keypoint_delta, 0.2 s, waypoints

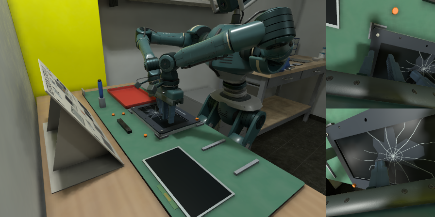R 3 354 757, 23 90 -36, -49 43 76, 0. L 25 325 633, 0 100 0, -55 0 84, 29. Base. Camera 392, 1 41 91, 100 -2 0

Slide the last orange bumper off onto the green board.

R501507499500500502500500502 L545498521501500501501500501 B500500500
